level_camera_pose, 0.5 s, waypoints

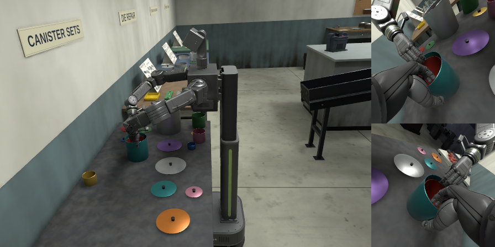R -355 771 1600, 0 100 0, 18 0 -98, 46, tips 12 9 105, 17 68 105, 3 68 105, -10 69 102, -23 70 92. L -325 772 1443, 0 100 0, 18 0 -98, 44, tips 13 -11 104, 17 -68 105, 3 -68 105, -11 -67 102, -23 -71 92. Base. Camera 908, -2 41 91, 100 5 0
R411693650500600500518500402046t500500500i500500500m500500500r500500500l500500500 L419693611500600500518500402044t500500500i500500500m500500500r500500500l500500500 B500500500

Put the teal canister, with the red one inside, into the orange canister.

R411693653500600500518500402036t500504500i500496500m500497500r500498500l499498500 L419694608500600500518500402038t500498500i500502500m500504500r500501500l499504500
